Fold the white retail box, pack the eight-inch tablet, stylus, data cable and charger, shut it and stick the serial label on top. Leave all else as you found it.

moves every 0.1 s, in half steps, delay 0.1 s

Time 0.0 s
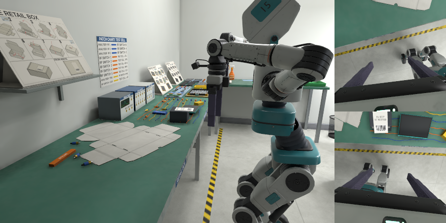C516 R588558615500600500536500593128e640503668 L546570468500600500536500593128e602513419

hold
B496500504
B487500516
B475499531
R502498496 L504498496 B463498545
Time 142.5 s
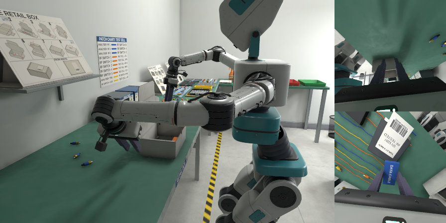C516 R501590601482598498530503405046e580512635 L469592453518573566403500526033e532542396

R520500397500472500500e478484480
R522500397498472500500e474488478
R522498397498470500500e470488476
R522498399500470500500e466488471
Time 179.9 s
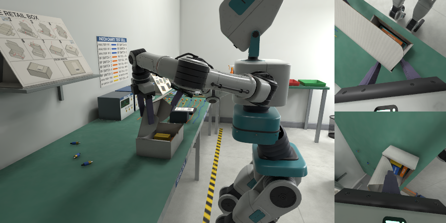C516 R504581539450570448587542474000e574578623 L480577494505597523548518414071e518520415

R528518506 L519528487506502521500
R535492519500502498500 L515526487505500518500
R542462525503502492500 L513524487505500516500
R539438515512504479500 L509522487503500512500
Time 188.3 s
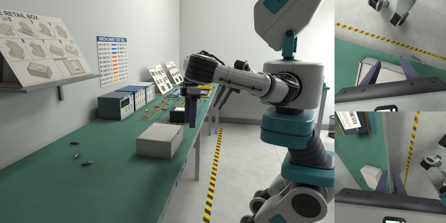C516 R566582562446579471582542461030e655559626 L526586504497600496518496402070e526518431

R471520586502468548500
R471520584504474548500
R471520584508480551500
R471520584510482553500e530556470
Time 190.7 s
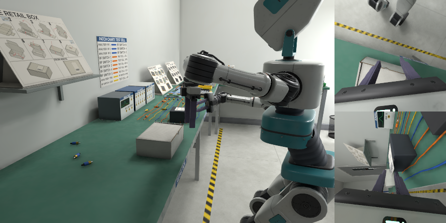C516 R539596610418515445521598496030e660588611 L526586504497600495518496402070e526518431

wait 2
R500500500500500500470 L500500500500500500460
L500500500500500500460
R500500500 L500500500500500500460
L500500500500500500460
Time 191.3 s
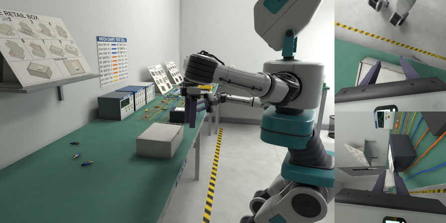C516 R539596610418515445521598496030e660588611 L526586504497600496518496402065e526518431

L500500500500500500460
L500500500500500500470
hold
hold
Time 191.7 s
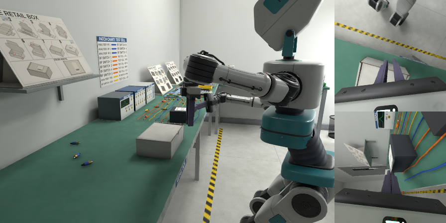C516 R539596610418515445520598496000e660588611 L526586504497600496518496402007e526518431

hold
hold
R506500498 L490500499502510500500
R516494495 L474498500506530502500
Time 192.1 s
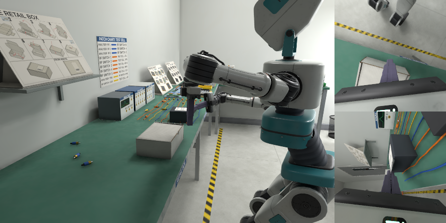C516 R539596610418514445520598496000e660588611 L526586504497600496518496402000e526518431

R531484494498500496500 L460496499508548503500
R539470495498500494500 L454494498510558503500
R535460493499500490500 L448496498512564505500
R533452491497500484500 L444496498511566507500
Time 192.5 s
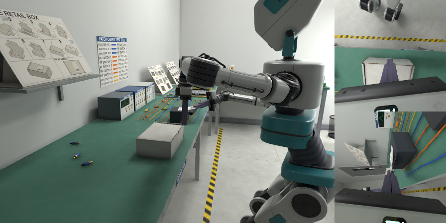C516 R544593609418516445522597495000e666586613 L518586504496600502486501401000e527520427

R527446486496500480500 L446494498511564509500
R514442481494500479500 L446494500511564511500
R495444463495500484500 L446496498509566513500e508508479
R475452442 L446496498509564515500e508506481
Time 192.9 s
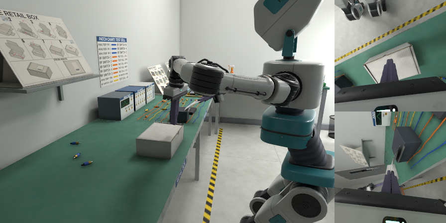C516 R549581606421526445536593492000e672578618 L506585503494599513441507420000e528524421

R462466425498500498500 L446494498509564515500e505510484
R457482414498502500500 L446496498509564517500e505510484
R453492410500502502500 L446496498509564519500
R453496410500502502500 L448494498508562521500
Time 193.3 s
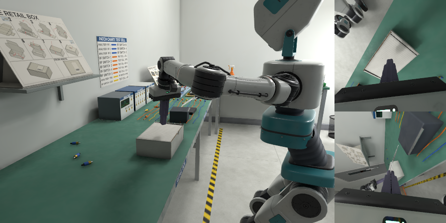C516 R542574591422529445540591491000e667575620 L494584502492597523410503457000e530526418

R453498410500502502500 L448496500508562523500
R453500410500504502500 L448496498508560525500
R453500410 L454496498508552521500
R453500410 L466496499507538515500
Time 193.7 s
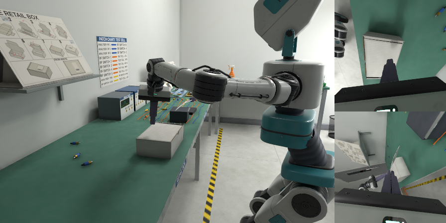C516 R532574571420528446539592490000e657577618 L483583502490594533401489502000e530529416

R453500410502502502500 L480498500503524510500
R453500410502504502500 L492498501
R453498410
R453500412
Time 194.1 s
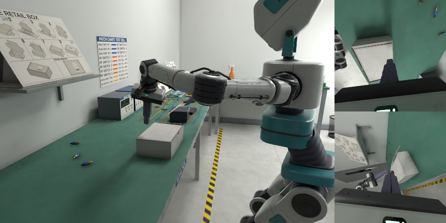C516 R522573551419527448537592491000e642580613 L478582501490592538404481521000e530530416

R453502412500504500500
R453502412
R453506412500504502500
R455514414
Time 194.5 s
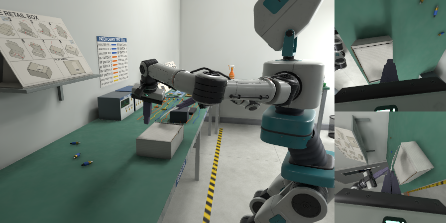C516 R512573531418527449537592490000e627584600 L478582501490592538404481521000e530530416

R462522425500502500500
R470522443500502500500
R483518467
R493508487
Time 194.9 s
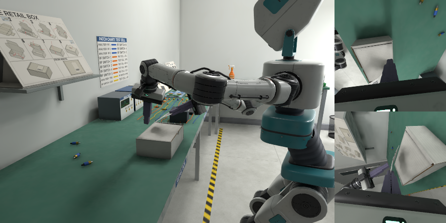C516 R504577514417527451536593489000e618588586 L478582501490592538404481521000e530530416

hold
hold
hold
hold
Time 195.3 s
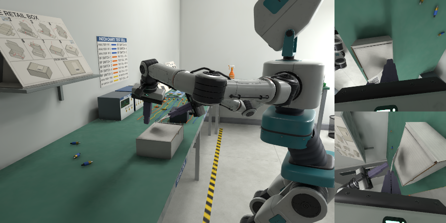C516 R503578512417526451536593489000e617588585 L478582502490592538404481521000e530530416

R500514498502500504500
R502528496504500506500
R504538496503500508500 L501504510
R504538496503500512500 L504508524
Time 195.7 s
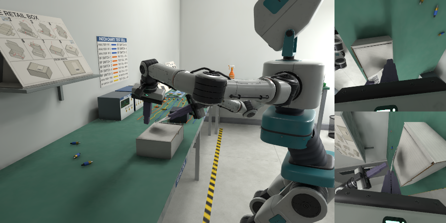C516 R503581512416525451534594490000e618590584 L478582501490592538404481521000e530530416

R504538496503500512500 L510514551
R506532498503500510500 L513520569
R506522500501500508500 L514526577
R504514500 L512530571e484496549
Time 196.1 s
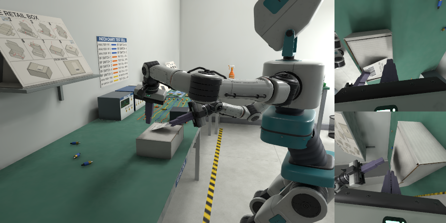C516 R504589511415519452526596493000e624595583 L479585511490592538404481521000e527530423

R502508498502500502500 L508534549
L506532529
L503530512
L502522504
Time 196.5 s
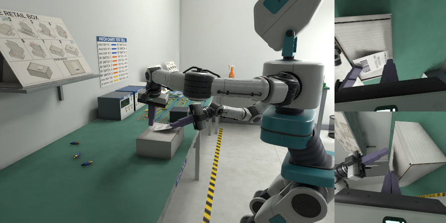C516 R505591511414517452523597493000e625597582 L481592523490592538404481521000e524530431

L500514500
L500510498
hold
hold
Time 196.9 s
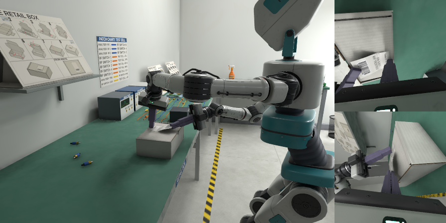C516 R505591511414517452523597493000e625597582 L481595523490592538404480521000e524531431

R500498500500500500515
hold
hold
hold
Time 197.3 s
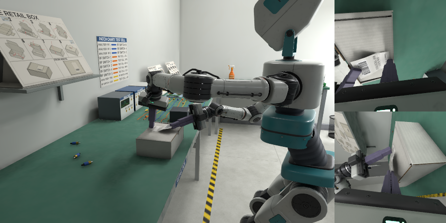C516 R505591511414517452523597493008e625597582 L481595523489592539404480521000e524531431

R500502500
hold
R508502499
R523500494498500498500 L498510498
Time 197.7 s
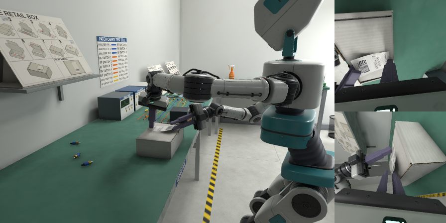C516 R505590511414517452523597493015e626597582 L481595523489592539404480521000e524531431

R535502489 L498512498
R543504483498500496500 L498514500
R543512485498500496500
R535522489 L498516498
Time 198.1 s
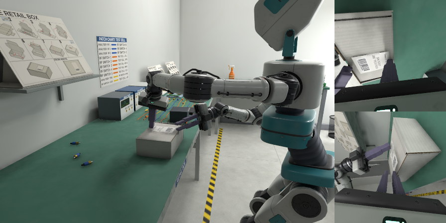C516 R514591508414518452525596492015e632602580 L481595524489592539404480521000e524531431

R523536492500500498500e534526479
R510546495e530526470
R500544498e524518476 L504516496
R494532504e511510485 L512516495
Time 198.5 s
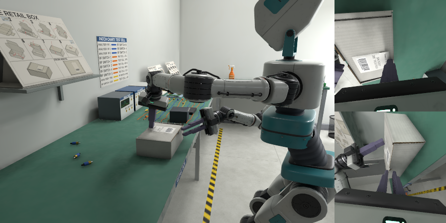C516 R518599507415520452526596492015e639607576 L481595524489592539404480521000e524531431

R492520503e503504492 L525516490
R494510502 L539518487
L549520484496502496500
L552520482
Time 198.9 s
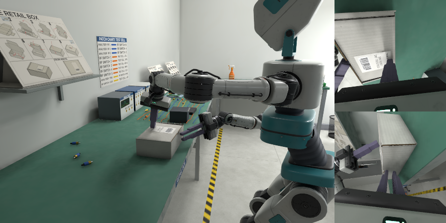C516 R517602508415519452526596492015e639607575 L484594523487591540405478520000e525531428

L550518482
L552518482
L550518482
L549518484
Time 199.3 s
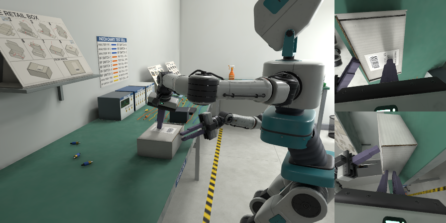C516 R517603507415520452526596492015e639607575 L492595520487591539405478521000e527531423

L549518484
L552518482
L550518482
L545518484
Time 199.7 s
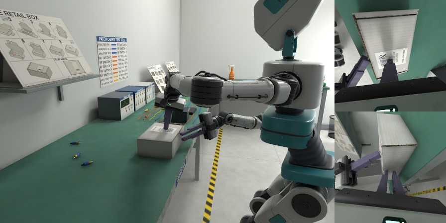C516 R517603507415520452526596492015e639607575 L500595518487591540405477520000e529532418

L539518487
L529516490
L521516494
hold
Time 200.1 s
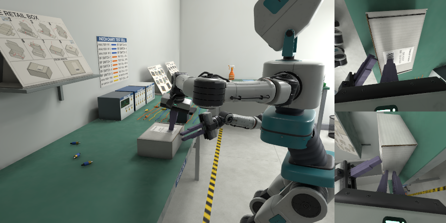C516 R517603507415520452526596492015e639607575 L505595516487591539405478521000e530532416

hold
hold
R513492515498500496530 L507496491496502496540
R530482532497500492500 L501476484496502496540
R538470551495500484500 L484460469494502500540e509480487
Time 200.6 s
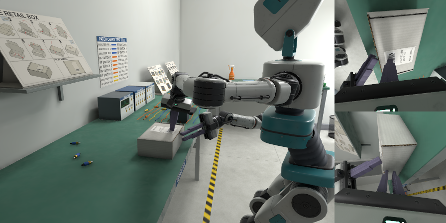C516 R518602509415520452528596492015e640607576 L507595515489592538405479522000e530532416

R539462563492500475500 L474456448490504503540e514482479
R538456573490500469500 L470462427486506505533
R538456575489500467500 L467468413481508507500
R538454575489500467500 L465472407481508507500
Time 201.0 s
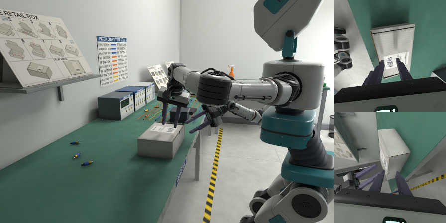C516 R526594522419532451543589487045e642602589 L502586505488594533406479526045e533530411

R540452577491498467500 L463472407481508507500
R538452577491498467500 L463472407479508508500
R536456571490500469500 L463472407479508508500
R530466557492500475500 L465472407479508508500
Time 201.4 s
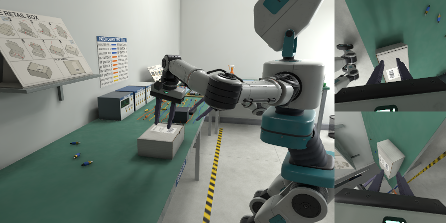C516 R534584539429547448564575481045e640591603 L495580484485597520409478535045e538530404

R519474538493500481500 L465474411481508507500
R508488521 L472478428484508505500
L480484446488504505500
L490492473494502504500
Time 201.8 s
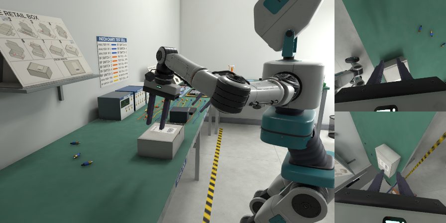C516 R539578548436554445573564478045e640584609 L488574466482598509412480543045e541531400

R500500500 L497498492
hold
hold
L498510530500496496468e484484521
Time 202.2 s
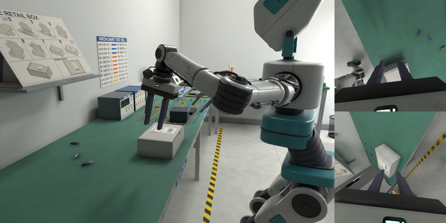C516 R539578548436554445573564478045e640584609 L487573462480598507413479544045e542531399

L497518562503494490500
L495524582503494488500
L497528588505492486500
L497528592505490486500
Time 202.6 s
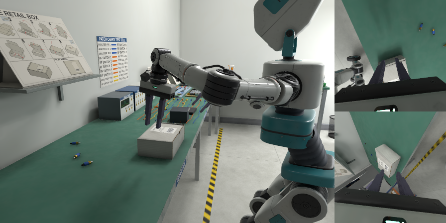C516 R539578548436554446573565478045e640584609 L486578475487599507410486540027e536528407

L496528594505490486500
L496528594505492486500
L497528592507492487500
L497530588507492489500
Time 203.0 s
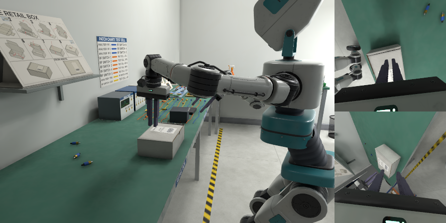C516 R539578548436554446573564478045e640584609 L485584498499599511406496533013e526526428

L495530582505494490500e482502571
L499532566502496494500
L500534546502498498500
L502532526
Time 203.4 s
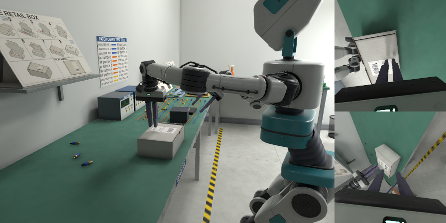C516 R539578548436554446573565478045e640583609 L484591512504599512404500529013e523527439

L501528514
L502524506
L500518502
L500516500
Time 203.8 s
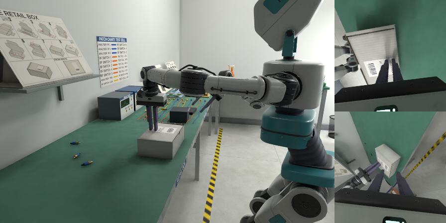C516 R539578548436554446573565478045e640583609 L484595515503599513404499529013e522529442

hold
hold
L500498496500500498532
L499480488
L496462472500500502500
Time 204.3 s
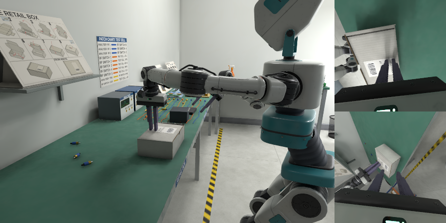C516 R539578548436554446573565478045e640584609 L485595515503599513404499529013e522529442

L496454456500502504500
L493458437499504508500
L490464423497504510500
L492466419497504510500
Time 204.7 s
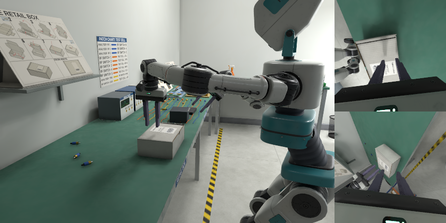C516 R539578548436554445573565478045e640584609 L483586503499599513405495531045e525526429

L492468419497506510500
L492470419497506510500
L494470421497504508500
L495474437497502508500e524496456
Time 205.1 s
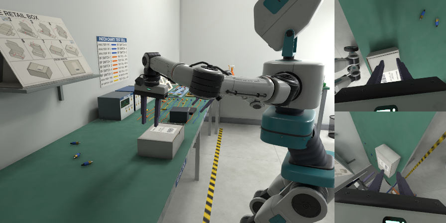C516 R539578548436554445573565478045e640584609 L482580488493599512407489534045e529526419

L495484457498502506500
L498492478
L499498492
hold
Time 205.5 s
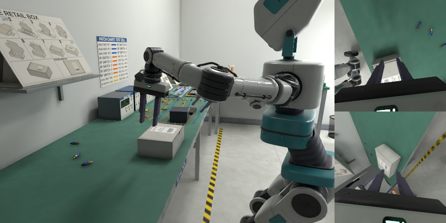C516 R539578548436554445573564478045e640584609 L481576477489599511408485536045e533526411

hold
hold
hold
hold
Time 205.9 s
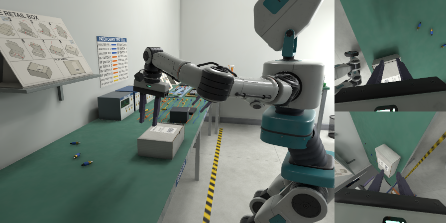C516 R539578548436554446573565478045e640584609 L481576477489599510408486536045e533526412

hold
hold
hold
hold
